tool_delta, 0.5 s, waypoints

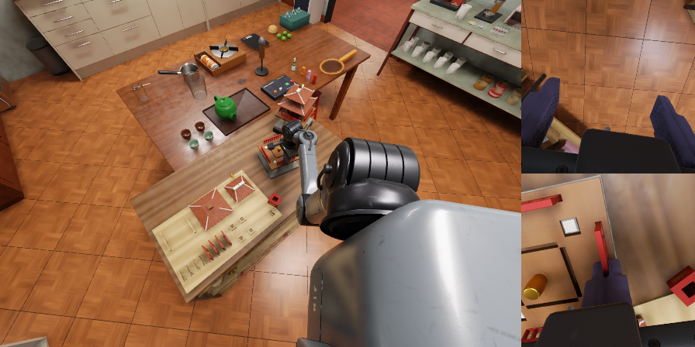R 128 842 563, 0 100 0, 42 0 -91, 4. L -244 744 -510, 0 100 0, 18 0 98, 94. Base. Head -80 60. Camera 1772, 0 87 50, 100 0 0

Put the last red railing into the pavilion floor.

R500499502500500500496 L500500500 B500500500 E501500
